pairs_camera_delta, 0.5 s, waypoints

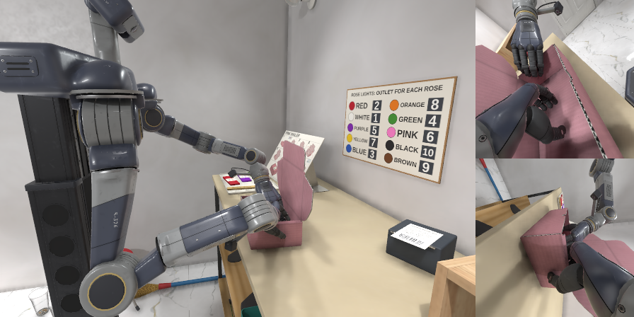R 131 221 709, 64 64 43, -26 -34 90, 8, tips 17 40 122, 21 63 125, 4 63 125, -12 64 121, -27 62 109. L 102 222 852, 11 97 22, -24 -19 95, 47, tips 14 -16 124, 21 -78 125, 4 -78 125, -13 -78 121, -27 -80 109. Base. Camera 414, -2 -98 -21

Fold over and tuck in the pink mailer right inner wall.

R: position x=+8 y=-6 z=+0 rotation rx=+4.0 ry=-0.3 rz=-10.3 grip=+1 thumb thumb_x=-3 thumb_y=-3 thumb_z=+1 index index_x=+0 index_y=-2 index_z=+0 middle middle_x=+0 middle_y=-2 middle_z=-1 ring ring_x=-1 ring_y=+0 ring_z=+0 little little_x=+0 little_y=+0 little_z=+0 | L: position x=-1 y=+13 z=+6 rotation rx=+0.8 ry=+0.2 rz=-0.4 grip=+10 thumb thumb_x=+3 thumb_y=+5 thumb_z=+1 index index_x=+1 index_y=-6 index_z=+2 middle middle_x=+0 middle_y=+0 middle_z=+0 ring ring_x=+0 ring_y=-1 ring_z=+1 little little_x=+0 little_y=+0 little_z=+0 | base forward=+0 left=+0 turn_left=+0.0
